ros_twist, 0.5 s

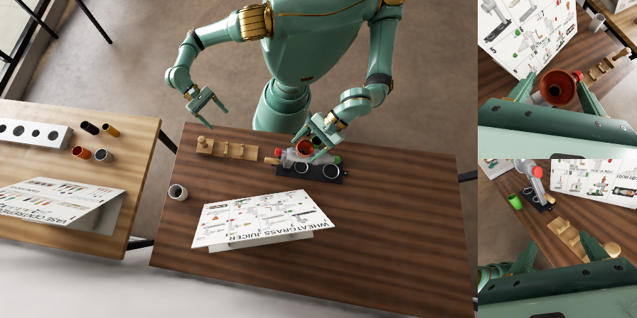R 326 -440 149, 65 54 -53, 63 -77 0, 80. L 546 -169 230, 30 -64 -71, -91 -42 0, 78. Base. Camera 755 -393 949, -29 0 -96, 19 98 -5

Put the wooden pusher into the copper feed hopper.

right_twist: {linear: {x: 0.003, y: -0.013, z: -0.004}, angular: {x: 0.00, y: 0.03, z: -0.11}}
right_gripper: {position: 0.058}
left_twist: {linear: {x: -0.007, y: 0.018, z: 0.020}, angular: {x: 0.00, y: 0.00, z: 0.00}}
left_gripper: {position: 0.078}
cmd_vel: {linear: {x: 0.000, y: 0.000}, angular: {z: 0.000}}
